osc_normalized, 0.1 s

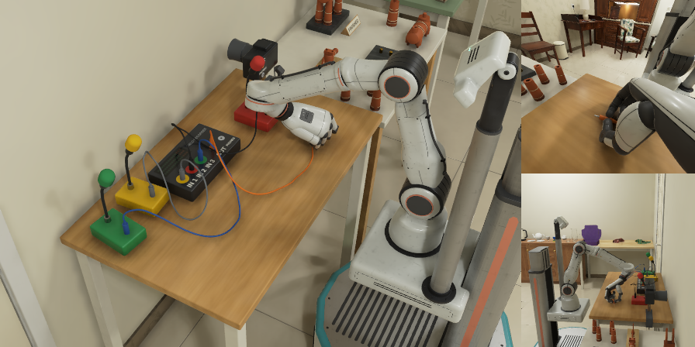R 446 -141 1, 10 -49 -87, -98 -20 0, 0, tips 25 53 154, 26 78 156, 9 62 97, -14 57 86, -30 57 78. Base. Camera -146 1281 1266, 35 -64 -69, -88 -48 0

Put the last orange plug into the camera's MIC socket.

[0.000, 0.000, 0.038, 0.000, 0.000, 0.000, 0.99, -0.002, -0.023, 0.014, -0.006, 0.020, 0.014, 0.000, 0.000, -0.006, -0.006, 0.001, -0.007, 0.000, 0.000, 0.000, 0.000, 0.000, 0.000]
